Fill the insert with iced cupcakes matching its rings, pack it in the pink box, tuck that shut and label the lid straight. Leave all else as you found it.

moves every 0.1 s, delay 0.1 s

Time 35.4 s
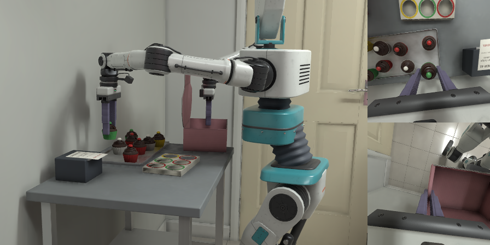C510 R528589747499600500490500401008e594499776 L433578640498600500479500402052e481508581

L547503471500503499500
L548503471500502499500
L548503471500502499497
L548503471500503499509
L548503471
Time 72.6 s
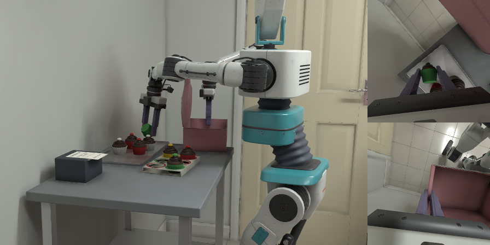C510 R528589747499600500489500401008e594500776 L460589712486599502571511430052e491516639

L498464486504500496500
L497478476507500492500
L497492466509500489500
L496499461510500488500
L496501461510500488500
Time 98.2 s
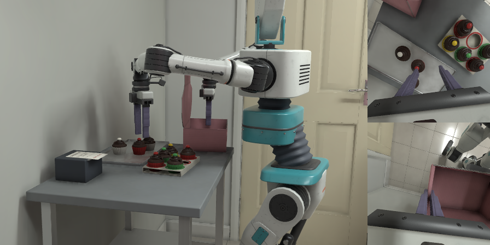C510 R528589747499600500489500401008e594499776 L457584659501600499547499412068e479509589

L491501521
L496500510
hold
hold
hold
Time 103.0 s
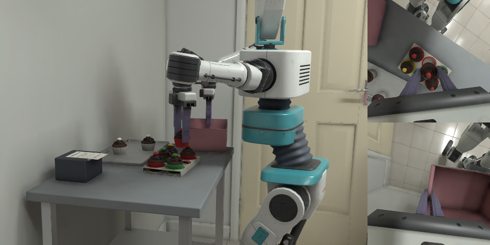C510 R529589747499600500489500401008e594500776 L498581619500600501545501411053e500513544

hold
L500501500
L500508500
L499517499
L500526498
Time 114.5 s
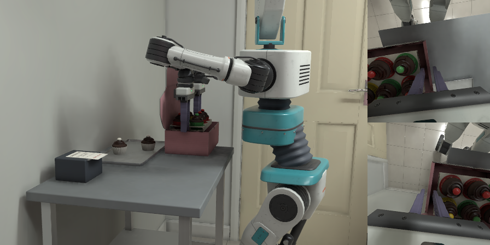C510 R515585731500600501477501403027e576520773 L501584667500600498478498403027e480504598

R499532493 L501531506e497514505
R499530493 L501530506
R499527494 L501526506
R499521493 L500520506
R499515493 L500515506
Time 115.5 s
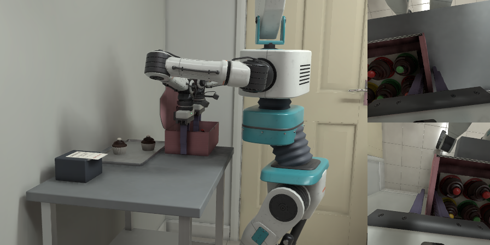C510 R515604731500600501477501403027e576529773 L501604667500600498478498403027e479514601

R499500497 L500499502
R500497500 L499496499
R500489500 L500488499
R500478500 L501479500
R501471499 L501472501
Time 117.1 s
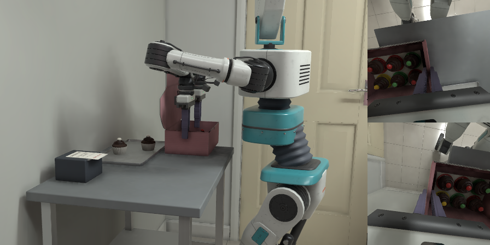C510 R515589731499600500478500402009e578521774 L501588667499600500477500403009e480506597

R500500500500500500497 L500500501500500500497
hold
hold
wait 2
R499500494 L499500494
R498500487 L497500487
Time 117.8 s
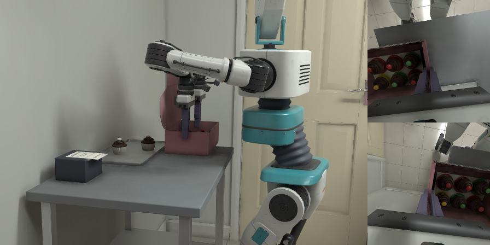C510 R515589730500600500478500402008e577521773 L501588667500600500477500403009e480506596

R496500477500501500500 L495500478
R495500471 L494500472
R494500467 L493500467500500500500e505500464
R494500464 L493500464e508499461
R494500462 L493500463
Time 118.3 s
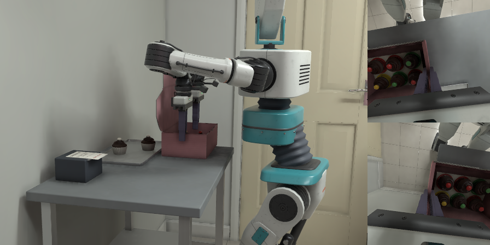C510 R512589715500600500477500403008e566521767 L498588651500600501477500403009e482507579

R494500463 L493500464
R495500467499500500500 L493500468500500500500
R496500472 L494500473
R497500479499500500500 L496500480
R498500486499500500520 L497500486500500500520
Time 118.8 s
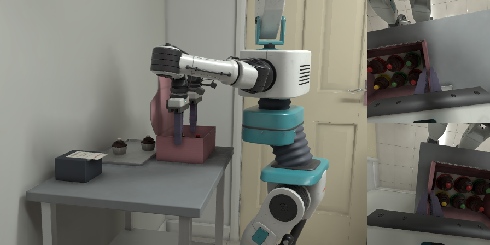C510 R509589699500600500476500403008e556521758 L495588635500600501476501403009e488510561

R499500492 L498500493
hold
hold
hold
hold
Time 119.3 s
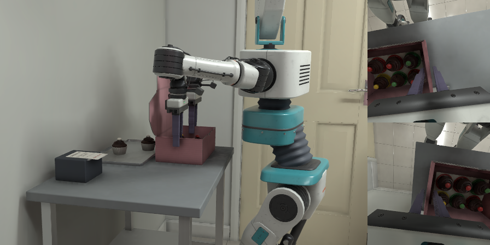C510 R509589697500600500476499403028e555522757 L494588634500600501476501403029e489510559

hold
hold
R500492501 L500491500
R500483501 L500481500
R500473503 L500471500e504486498
R501468507 L499467499
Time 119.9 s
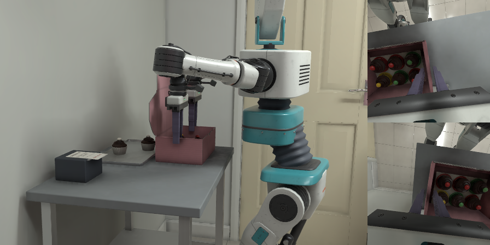C510 R509584697500600499477499403028e555518757 L494583634500600501476501403029e490507558

R504472517 L499471499
R507481526 L499480499
R506488525 L499490499
R504493518
R502497508 L500500500
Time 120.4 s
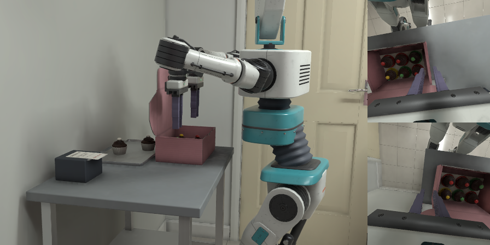C510 R512572707499600499476499403028e562514764 L494572633500600501476501403029e491504557

L500500500
hold
hold
B495500504
B483500513
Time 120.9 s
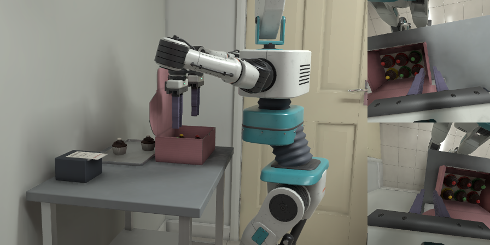C510 R512572708500600499477499403028e563514763 L494572633500600501477501403029e492504557

B470499524
B463499530
B468499526
B482500514
B490500503
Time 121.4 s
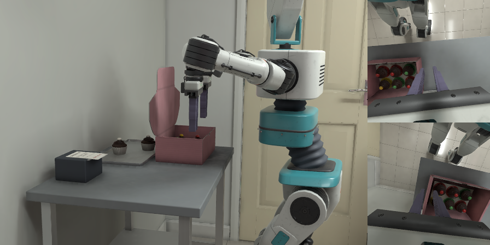C510 R522571694499600500485500401028e567514754 L510571617499600501485501401029e513504542

B485500499
B477500499
B478500500
B487500502
B487500510
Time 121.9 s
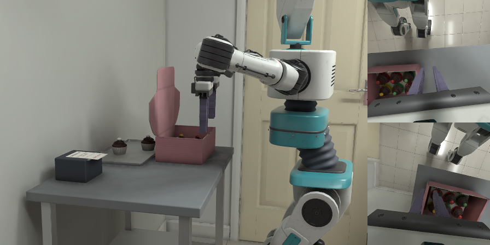C510 R530571691499600499485499401028e575514750 L518571614499600501485501401029e522504539

B474500522
B459499533
L504498497 B450498538
B450498538
B459499532
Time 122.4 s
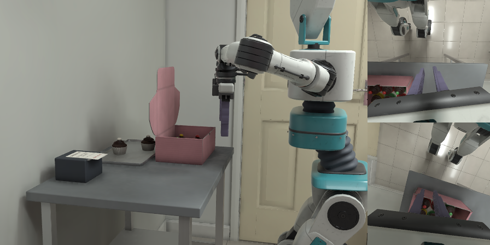C510 R543572673500600499497499400028e581514738 L541571596500600501496501400029e553504521

B474499521
hold
L497501502
L498501502
hold
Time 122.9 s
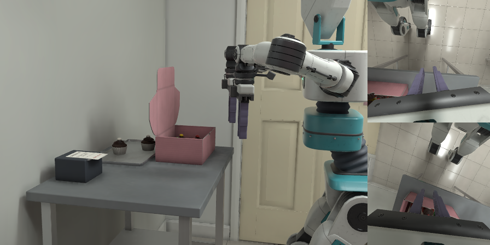C510 R547572669500600499500499400028e584514734 L548572591500600501500501400029e563504517

hold
hold
hold
R494497506500500501540 L492497504500502501540
R486493513500500502540 L482494509500504502540
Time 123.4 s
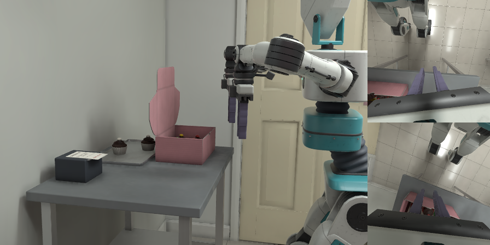C510 R547571669499600499500499400028e584514735 L547571592499600501499501400029e562504518

R477488521500501503540 L471491515500506502540
R470485528500501504540 L463488519501507503540
R466483532500501505540 L458485522501508504540
R464482533501500505528 L456485523501509505529e485490525
R464482533501500505500 L454485523501509505500e486490526
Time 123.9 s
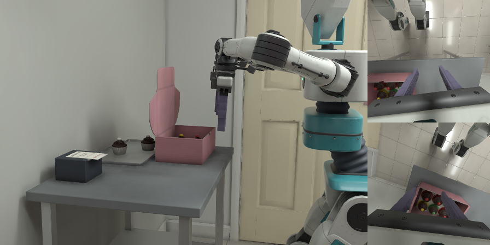C510 R531563684492600499499499400096e587511738 L527564602494600502485501401069e554500529

R464482533500501506500 L454485523501509505500e486493527
R464482533500501506500 L455485523501509505500e487494528
R464482533501501505500 L455485523501509505500
R465483531501501505500 L454484523501509505500
R469484528501500505500 L454485523501509505500
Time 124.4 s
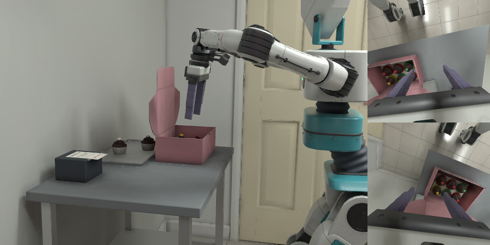C510 R512553702484599500498500400096e587508737 L503556615487599505468501405096e547497546

R477488522500500504500 L457486522501509505500
R484492514500501503500 L461487520501508505500
R492496507 L470489515501506504500
R497499502501500501500 L479493510501504503500
L489497505
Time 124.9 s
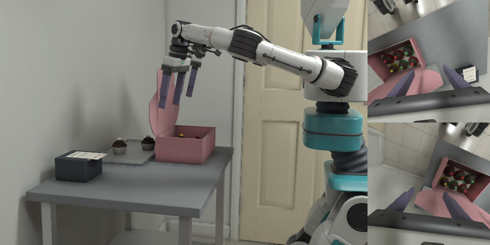C510 R505550709480598500498500400096e585506735 L485550624482598509456500410096e544497561

hold
hold
hold
R490500502 L490499502
R480500505 L480499505
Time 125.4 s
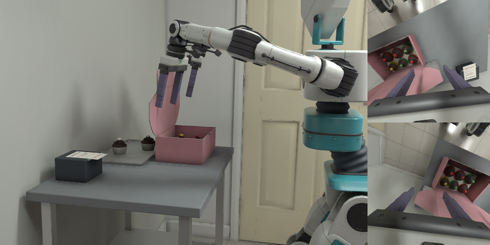C510 R503550710479598500498500400096e585506733 L482550625481598509456500410096e543497564

R474500504 L475500508
R475500501 L477500510
R484499495 L487500512
R493499490 L498500513
R500500491500501501500 L505499509500499501500
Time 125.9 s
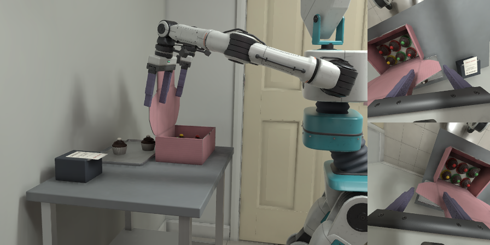C510 R493550709480598500498500400096e578504722 L474550631482598509456500410096e543499578

R505500494500503500500 L508499503500498501500
R509500492500503500500 L511499503500497500500
R511500490499504500500 L514499504501496499500
R514499488499505499500 L518499505501495499500
R516500485499505499500 L521499506501495499500
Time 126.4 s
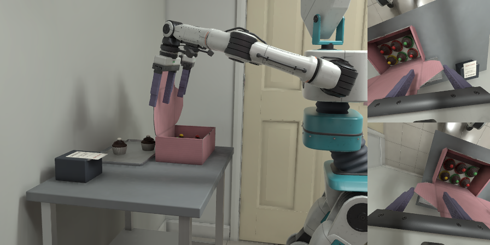C510 R498550707481598503489501401097e580505726 L479550631481598507463499407097e543498573

R516499482499506499500 L522499509500494498500
R515500480498507499500 L522499511501493498500
R512500479498507499500 L520499514501493499500e502493501
R510501480499506499460 L517500514501494499460e502493504
R507501486499503500460 L512501510501497500460
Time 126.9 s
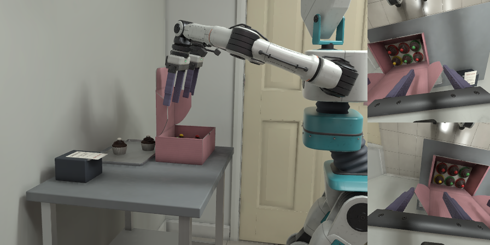C510 R505549697482598505477501403096e581504727 L489550636482598504475500403097e544495572

R504502494499501501460 L507501504501499501460
R503502498499500502500 L504501501501500502460
R502503498500500502460 L503502501501500502460
R502503499500500502460 L503503500501500502460
R502503499500500502460 L502503499501500502468
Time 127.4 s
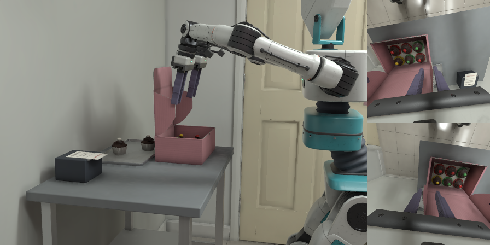C510 R507550695479598505476500403023e582505730 L492550637478598505476500403013e544494569

R502502500500500503477 L502502499
R502502500 L503502499500500502500
R502502499500500502500 L503502499500500502500
R502502499501500503500 L503502499501500502500
R502501499 L502502499501500502500
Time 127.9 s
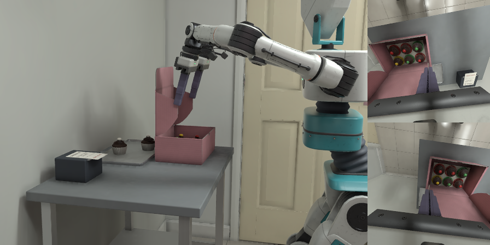C510 R508551695475597506476500403001e584506733 L494551636474596506476500403002e545493565

R502501499500499502500 L502501499
hold
R501500500500500501500 L500500500500500500500
L500500500
hold
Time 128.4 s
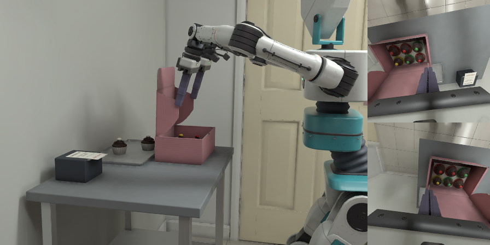C510 R509551695474596506476500403001e585506734 L494551636473596507476500403002e545493564

R500500499500500501500 L500500500500500501500
R504503498501500503500 L504503499501500504500
R508506498501500506500 L508507498502500508500
R512511497502499507500 L512511497503500513500
R515514497502500507500 L514514497504500516500
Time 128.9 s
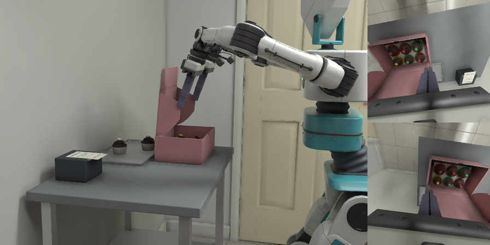C510 R512554694464593509476500403001e589508739 L498554635463593509476500403002e546493557

R517517497501500507500 L514517497504500518500
R517519497501500505500 L513519497504500519500
R516522497501500504500 L513521497504500519500
R515523497501500504500 L512523497504500518500
R513525497501500504500 L510524497504500517500
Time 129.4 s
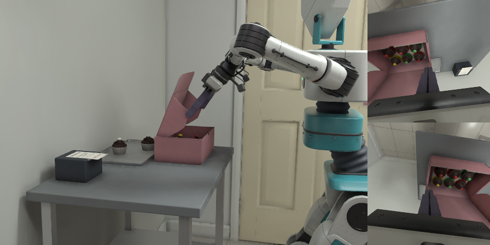C510 R519563692443581514476500403002e596514747 L505563633434573516476500403002e547495549

R511526497501500503500 L509525497503500516500
R509526498501500503500 L507526498503500516500
R508526499501500503520e502510502 L506525499503500514500
R506524499501500502500 L504523499503500511500e492521518
R504520499500500499500 L502519500502500508500e494518515
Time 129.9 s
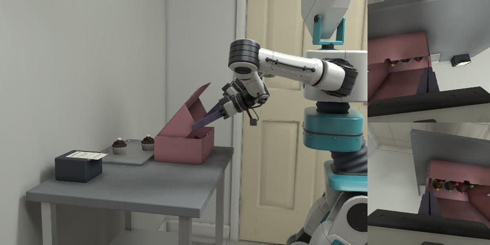C510 R524574691429569517476499403006e598521750 L509573632414546521476501403002e542507556

R502513500500499497500 L501513500500500503500
L500507500499501499500
R499500500
hold
hold
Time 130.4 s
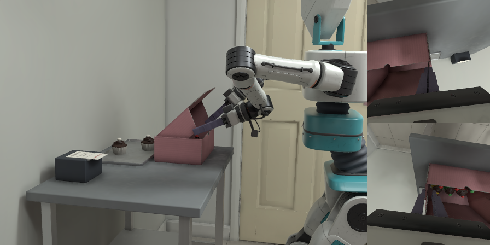C510 R524577691431570517477500403022e598522749 L509575632412541522476500403002e541510558

hold
hold
hold
R498501501
hold
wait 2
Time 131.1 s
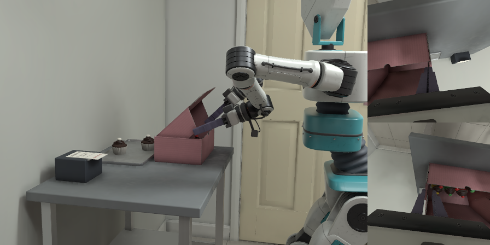C510 R524577691431570517477500403022e598522749 L509575632412541522476500403002e541510558

R508494499499500499500
R515486497498500499478
R519477493495500498500
R520471492491499496500
R516468491487497495500
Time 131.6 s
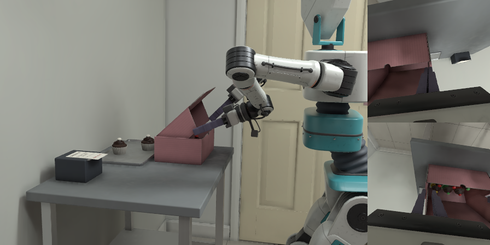C510 R531570689433573512477495403000e602518752 L509575632412541522476500403002e541510558

R510466490484496495500
R507464489482496494500
R507463489482496494500
R507463489482496495500
R506464489482496495500
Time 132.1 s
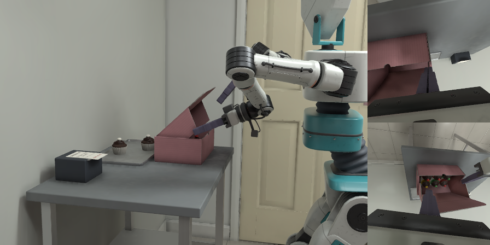C510 R537548683441578481482464408000e614514758 L509575632412541522476500403002e541510558

R499465487482497494500
R490468484482496494500e496494497
R478474480483496495500e487497494
R470481478483496495500e477503489
R467498473485497495500
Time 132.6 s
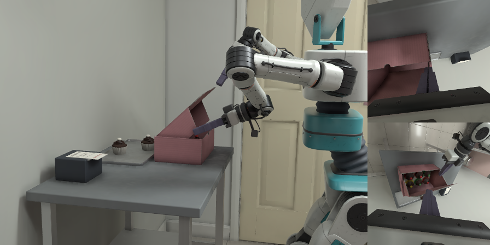C510 R531533675449573455483440422000e610512756 L509575632412541522476500403002e541510559

R468513470488498497500
R481520470493499499500
R494522474497500500500
R505525481499500500500
R511528487
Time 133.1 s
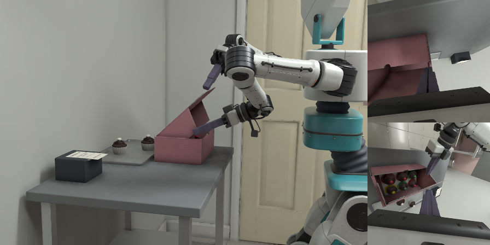C510 R521540660454568442483429431000e601519751 L509575632412541522476500403002e541510559

R512532491 L499504500499500497500
R511536492
R506536494
R501536497
R492534501e499510499
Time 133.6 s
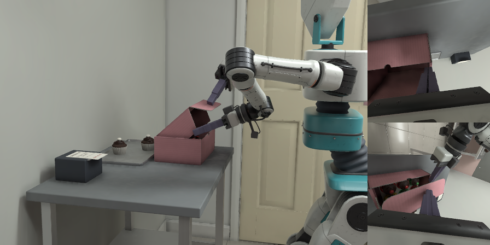C510 R524555657453567442483429432000e603526752 L509576632411540522476501403002e541511559

R485533504e496509497
R482525506
R485517507
R495503509 L500503501
R505489511
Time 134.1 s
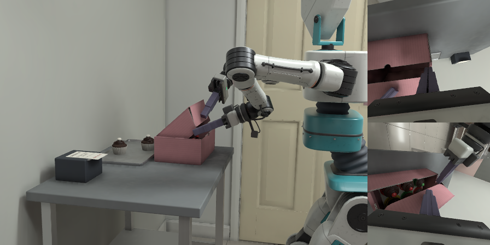C510 R518566658454567442483429432000e601529751 L509576632412541522476501403002e541511558

R509472517
R508461523
R492462528
R475471532
R468486535498498498500
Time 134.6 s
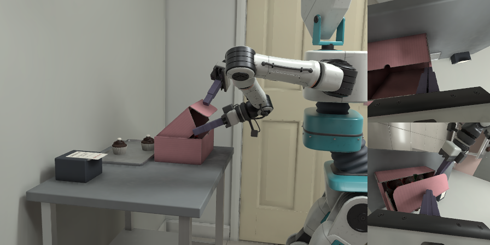C510 R518550669454567442483429431000e605523754 L509576632412542522476500403002e541510559

R468500535497495496500
R473514532496494495500
R480521526496494495500 L500504499500500497511
R492521517497496497500
R501516507
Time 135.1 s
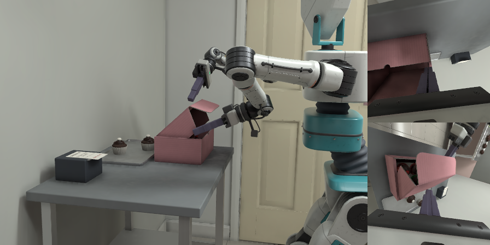C510 R505554686465566434483426435000e599528749 L509576632412542522476500403002e541510559

R503510502
R502503500
L499500500500500500500
hold
L500500500
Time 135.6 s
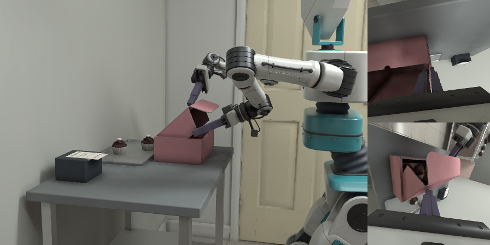C510 R506557686465566433484426435000e600529750 L509577632413543522476500403013e541510558

hold
hold
L508500498499500497500
L517500496498500493500
L526499495497499489500
R501501500 L533497495497499486487
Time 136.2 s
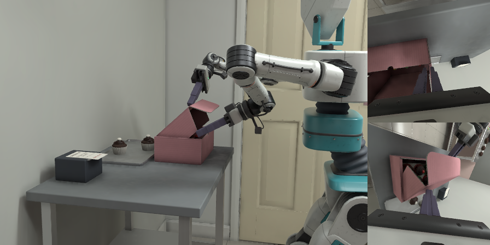C510 R506557686465566433484426435000e600529750 L516576631417552520476500403013e542508557

R503504500 L536492502497499486500
R505507499 L535487512497500486500
R506509499 L532481524497500488500
R506509499 L527477532497500490500
R505509500500499499500 L521480539498500492500
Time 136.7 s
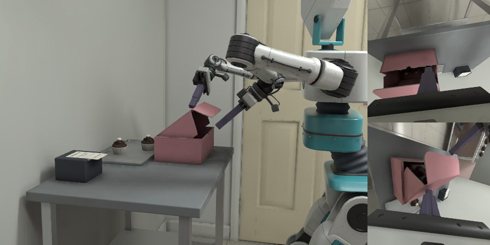C510 R508560686465566433484426435000e602531752 L534568639431571516477500403000e543499566

R505509500 L514486543499500494500
L505494544
R501503501 L498501540
R500502501 L492509527
L488515514
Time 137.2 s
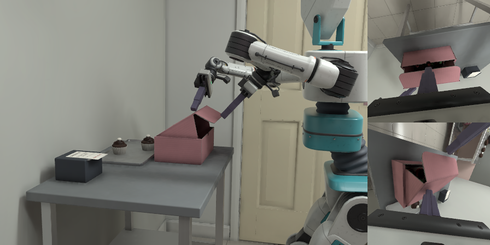C510 R509562686466566433484425435000e603532752 L536566659435575514478499403000e544499586

L486519507
L484519504
L482517504
L480515504
L480511504
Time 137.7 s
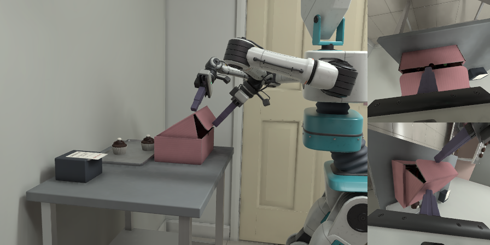C510 R509562686466566433484426435000e603532752 L528575662435575515477500403000e543504586

L483508503
L490505502
hold
hold
hold
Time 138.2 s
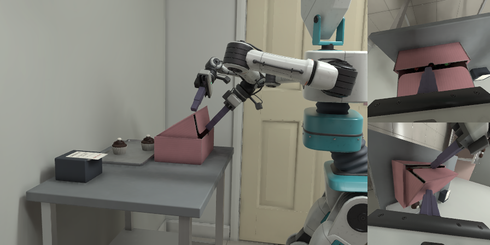C510 R509562686466566433484426435000e603532752 L523577663435575515477500403000e542506585

R502505501
R504509501
R505513500
R506515500e508503504 L500499500
R506517500e506503503 L506492499
R505519500e507505503 L511485498501499500500
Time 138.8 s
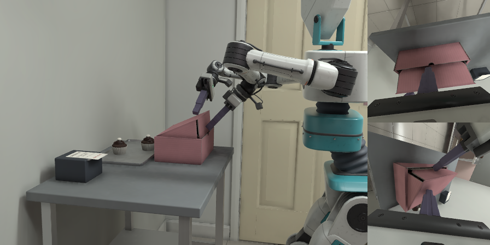C510 R512567685466566433484425435000e606533753 L524577663435575515477500403000e542505585

R505521500 L511480498504495499500
R504522501 L508479498508491498500
R502521501 L503480499511488498500
R501520501 L500481499512487498530
R500516501 L497483497513486498500
